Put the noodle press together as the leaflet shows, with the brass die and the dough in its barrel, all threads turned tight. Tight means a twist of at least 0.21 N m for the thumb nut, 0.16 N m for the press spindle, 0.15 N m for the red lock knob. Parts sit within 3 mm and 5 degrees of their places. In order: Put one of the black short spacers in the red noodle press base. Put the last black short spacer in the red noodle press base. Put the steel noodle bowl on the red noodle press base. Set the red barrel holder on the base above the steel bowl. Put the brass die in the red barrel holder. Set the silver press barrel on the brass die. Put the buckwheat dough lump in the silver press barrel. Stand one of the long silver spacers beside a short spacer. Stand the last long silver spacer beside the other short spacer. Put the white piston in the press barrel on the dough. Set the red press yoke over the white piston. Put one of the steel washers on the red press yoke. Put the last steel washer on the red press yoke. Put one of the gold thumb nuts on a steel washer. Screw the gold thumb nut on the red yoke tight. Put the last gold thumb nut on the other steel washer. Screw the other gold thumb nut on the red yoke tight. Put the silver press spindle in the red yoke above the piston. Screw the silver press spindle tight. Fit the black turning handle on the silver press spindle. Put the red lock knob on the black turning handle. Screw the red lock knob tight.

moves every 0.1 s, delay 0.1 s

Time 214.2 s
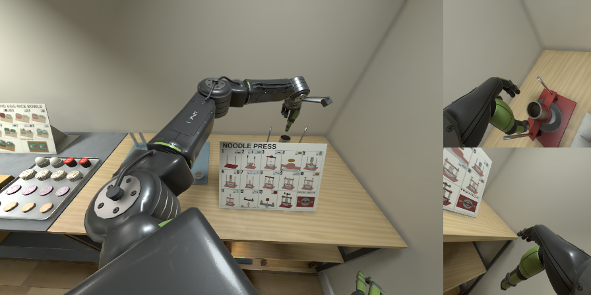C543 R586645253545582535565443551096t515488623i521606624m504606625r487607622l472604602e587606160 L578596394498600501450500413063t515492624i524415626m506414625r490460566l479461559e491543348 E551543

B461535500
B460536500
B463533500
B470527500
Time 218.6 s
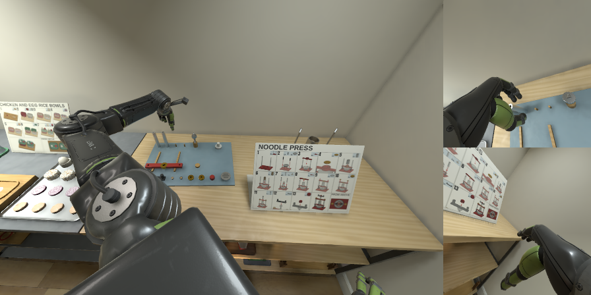C543 R588644253545582535564443551096t515488623i521606624m504606625r487607622l472604602e591606160 L426616421500600499537499407033t515477624i524430626m506429625r490460566l479461559e410559326 E551543

L448505508500491501500
L451505507500491501500
L455506506501492501500
L468508504501495501500
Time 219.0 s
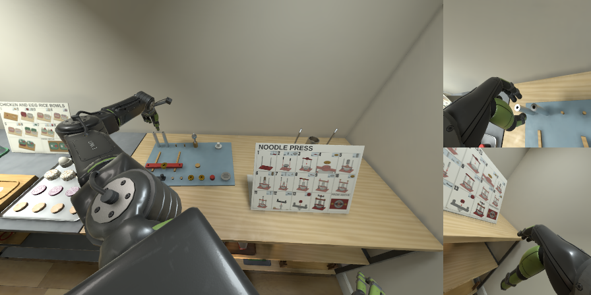C543 R588644253546582535564443551096t515488623i521606624m504606625r487607622l472604602e591606160 L405620424500600499548499412033t515477624i524430626m506429625r490460566l479461559e412559327 E551543

L483510502500497500500
L495507501
hold
L501498499501500501500
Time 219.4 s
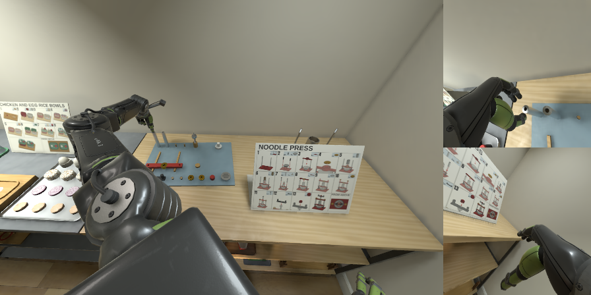C543 R588644253546582535564443551096t515488623i521606624m504606625r487607622l472604602e591606160 L400623425500600499551499414033t515477624i524430626m506429625r490460566l479461559e413559329 E551543

hold
hold
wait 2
L502499498
hold
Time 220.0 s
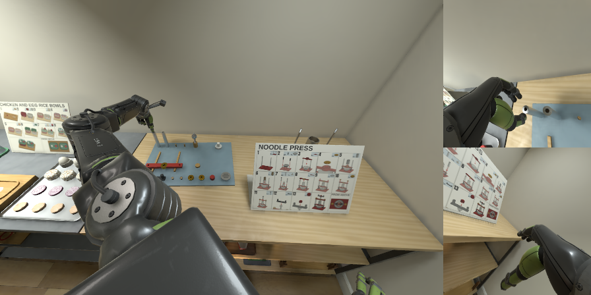C543 R588644253546582535564443551096t515488623i521606624m504606625r487607622l472604602e591606160 L400623425499600500551500414033t515477624i524430626m506429625r490460566l479461559e413559329 E551543

hold
hold
L503506498
L504514497
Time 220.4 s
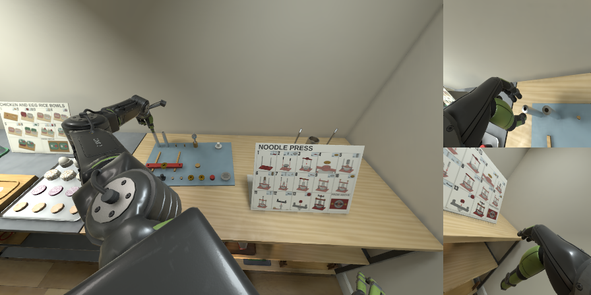C543 R588644253546582535564443551096t515488623i521606624m504606625r487607622l472604602e591606160 L401624425499600500551500414033t515477624i524430626m506429625r490460566l479461559e413559329 E551543

L503520498
L501522499
L501518499500500499500
L500512498
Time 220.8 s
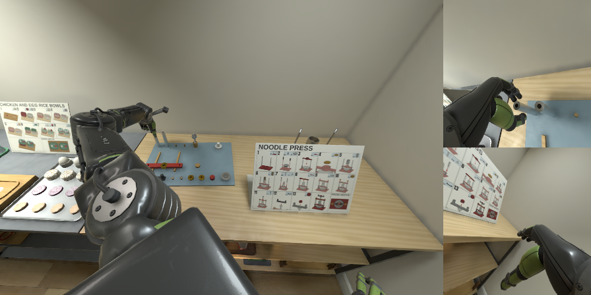C543 R588644253546582535564443551096t515488623i521606624m504606625r487607622l472604602e591606160 L401634424500600499551499414033t515477624i524430626m506429625r490460566l479461559e416558331 E551543

L500505498
hold
hold
Lt500494500i500507500m500506500
Lt500488500i500512500m500512500
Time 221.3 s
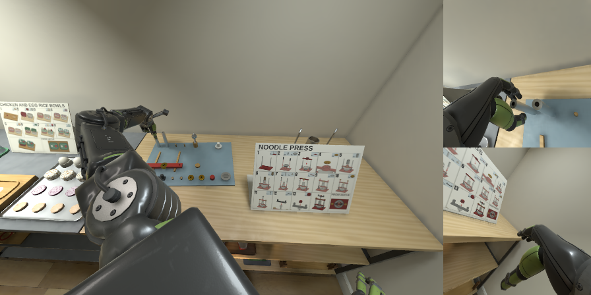C543 R588644253546582535564443551096t515488623i521606624m504606625r487607622l472604602e591606160 L401635424500600499551499414032t515477624i524430626m506429625r490460566l479461559e416558332 E551543

Li500506500m500511500
Lt500496500i500506500m500505500
Li499503499m500501499
Lt501493497i499506498m500504497r500500498l500500499
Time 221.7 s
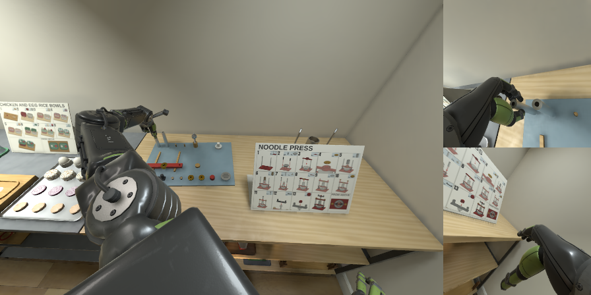C543 R588644253546582535564443551096t515488623i521606624m504606625r487607622l472604602e591606160 L401635424500600499551499414014t515469625i524440626m506439626r490460566l479461559e416558332 E551543

Lt502485495i499507497m500506497r500500497l500500497
Lt501488496i499505498m500505498r500500497
L501498499r500500497l501499497
Lr500500497
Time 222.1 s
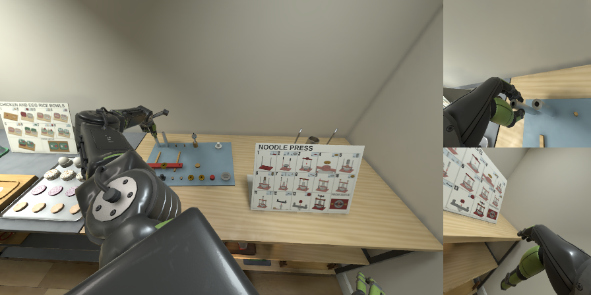C543 R588644253546582535564443551096t515488623i521606624m504606625r487607622l472604602e591606160 L401635424500600499551499414011t515467624i524441625m506440625r490460563l479461557e417558332 E551543

Lr500500497l501499498
Li499506498r500500497l500500498
hold
Lr500499497l500500498
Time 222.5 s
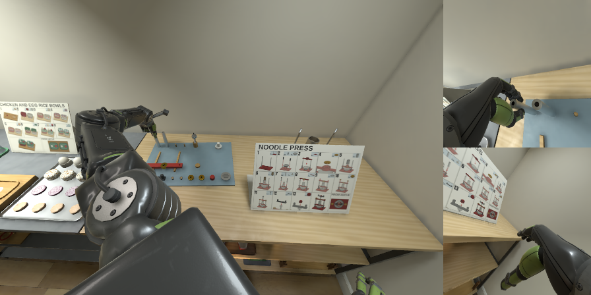C543 R588644253546582535564443551096t515488623i521606624m504606625r487607622l472604602e591606160 L401635424500600499551499414011t515467624i524440625m506440625r490460559l479460554e417558332 E551543

hold
hold
Lt500490497r500499499l500499499
hold
hold
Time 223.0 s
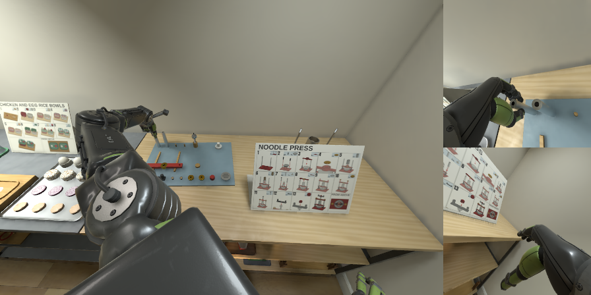C543 R588644253546582535564443551096t515488623i521606624m504606625r487607622l472604602e591606160 L401635424500600499551499414011t515467624i524440625m506440625r490459557l478459552e417558332 E551543

L501485498r499499499
L501471498
L500458498
L501449499t501488497m499506498r500499499
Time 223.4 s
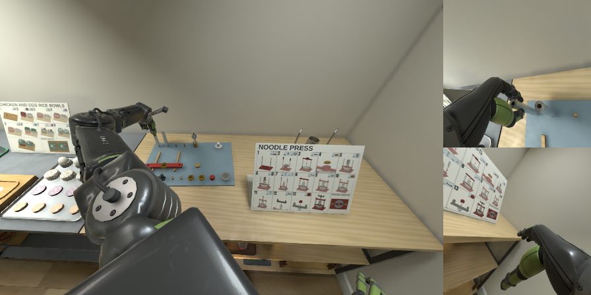C543 R588644253546582535564443551096t515488623i521606624m504606625r487607622l472604602e591606160 L401627424500600499551499414011t515467624i524441625m506440625r490458556l478458551e413559328 E551543

L501445499t501487496i499507498m499507497
L504447499499501501500t501485495i499508498m500508497
L518458496499504501500
L535469494500507500500t501485495m500508497
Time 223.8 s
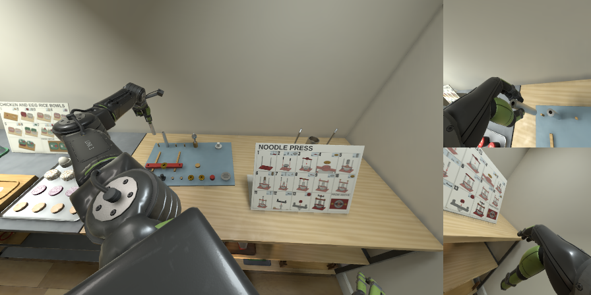C543 R589644253546582535564443551096t515488623i521606624m504606625r487607622l472604602e591606160 L402605424500600499550499413010t515466624i524441625m506440625r490457556l478458551e411557326 E551543

L546480492500509500500
L552488491500510500500
L554492491500510500500
L554492491499510500500
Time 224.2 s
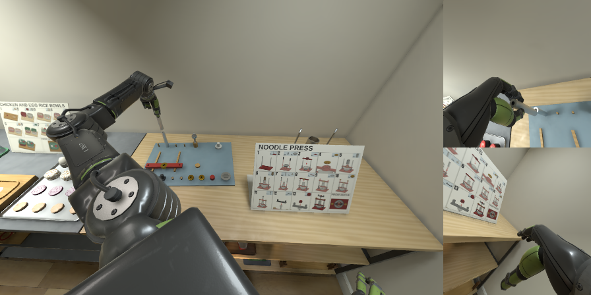C543 R588644253546582535564443551096t515488623i521606624m504606625r487607622l472604602e591606160 L422597421499600500537500407010t515466624i525441625m506440625r490457556l478458551e410557325 E551543

L554491491499510499500e506501506
L554491491500510499500e508501509
L553491491500510500500
L553491490499511500500
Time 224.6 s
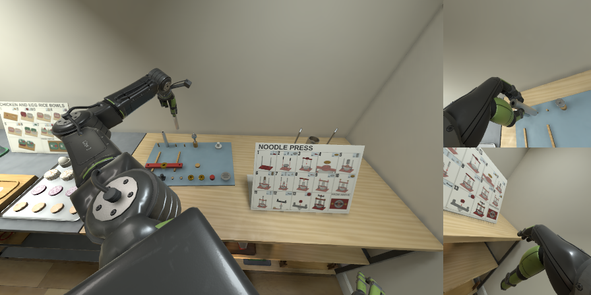C543 R588644253545582535564443551096t515488623i521606624m504606625r487607622l472604602e591606160 L445594417499600500523500403010t515466624i525441625m506440625r490457556l478458551e413556329 E551543

L553491490499511500500
L553491491500510500500
L553491491500510500500
L553491490500510499500
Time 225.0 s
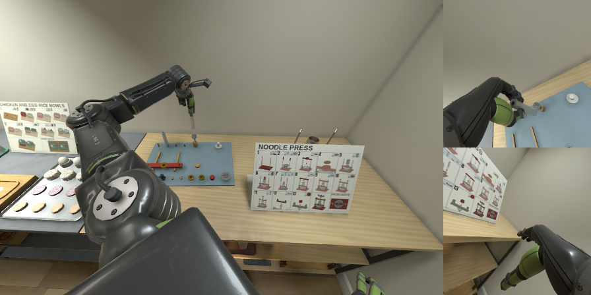C543 R588644253546582535564443551096t515488623i521606624m504606625r487607622l472604602e591606160 L468590413498600500508500400010t515466624i525441625m506440625r490457556l478458551e419554335 E551543

L553491490500510499500
L553491490500510500500
L552491490500510500500
L552491490500510500500
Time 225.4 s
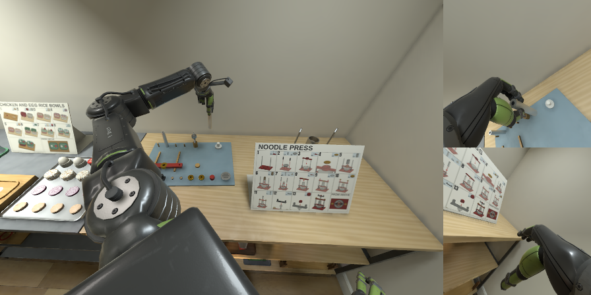C543 R588644253546582535564443551096t515488623i521606624m504606625r487607622l472604602e591606160 L491587409499600500492500400010t515466624i525441625m506440625r490457556l478458551e430551342 E551543

L552490490500511500500e529490514
L552490490500511500500
L552490491500510499500
L552491490500510500500
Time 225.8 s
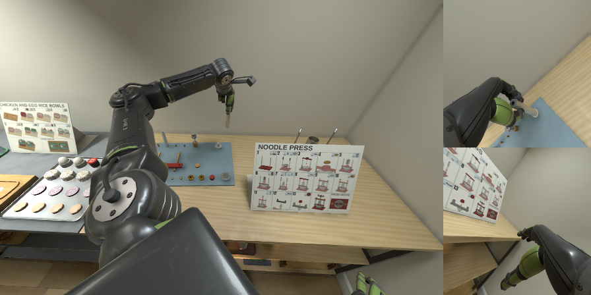C543 R588644253545582535564443551096t515488623i521606624m504606625r487607622l472604602e590606160 L514584406498600500476500403010t515466624i525441625m506440625r490457556l478458551e443548348 E551543

L552490490501510500500
L552490490501510500500
L552491490500510499500
L552491490500510499500e541491504
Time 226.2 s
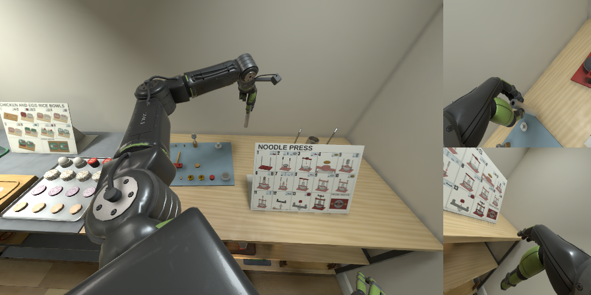C543 R588644253545582535564443551096t515488623i521606624m504606625r487607622l472604602e590606160 L537580402498600500462500408010t515466624i525441625m506440625r490457556l478458551e460545352 E551543

L552490490501510500500e542489501
L552489489501510500500
L552491489500510500500
L552491490500510500500
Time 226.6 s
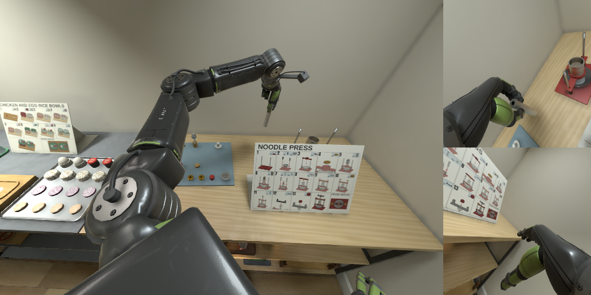C543 R588644253545582535564443551096t515488623i521606624m504606625r487607622l472604602e590606160 L560577398498600500448499414010t515466624i525441625m506440625r490457556l478458551e479541351 E551543

L551491490501510500500i498508497
L551490490501510499500
L549491491501510499500
L544493492501509500500
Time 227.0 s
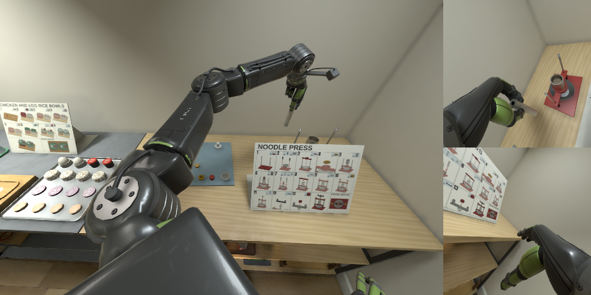C543 R588644253545582535564443551096t515488623i521606624m504606625r487607622l472604602e590606160 L585573394498600501434499425010t515466624i524442625m506440625r490457556l478458551e501540345 E551543

L531500493501506500500
L517505496501503499500
L505504499
hold
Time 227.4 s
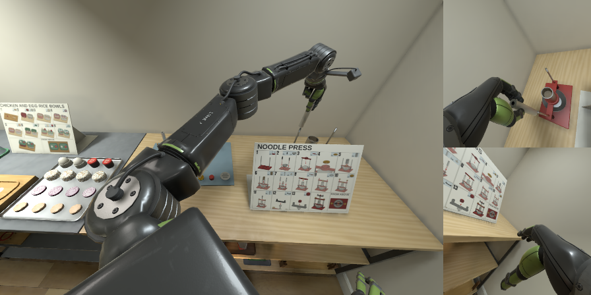C543 R587644253545582535564443551096t515488623i521606624m504606625r487607622l472604602e589606160 L594574392498600501430499429010t515466624i524442625m506440625r490457556l478458551e512540339 E551543

L498499500
L499499499
hold
L500501499
